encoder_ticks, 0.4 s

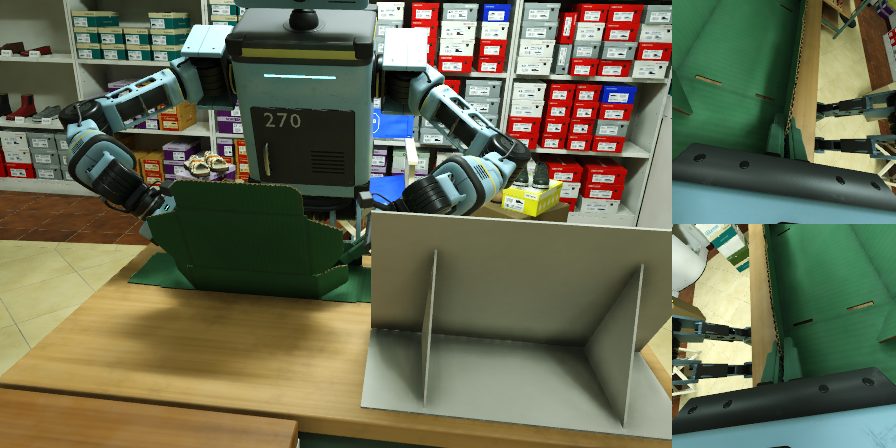R joints 81 50 -77 94 116 -63 -57, 457 -153 28, -18 71 -68, 97 2 -23, 3. L joints 70 46 -60 93 107 -72 -53, 461 150 27, -19 -70 -69, -97 3 23, 3. Torso joints 456. Base. Camera 1448 227 494, -92 -9 -37, -11 99 2
2974,2619,1166,3123,3372,1335,1404,3,2845,2569,1364,3106,3265,1226,1441,3,456,0,0,2048

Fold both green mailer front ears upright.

3021,2562,1120,3021,3448,1233,1655,4,2897,2517,1326,3006,3317,1124,1710,4,456,0,0,2048
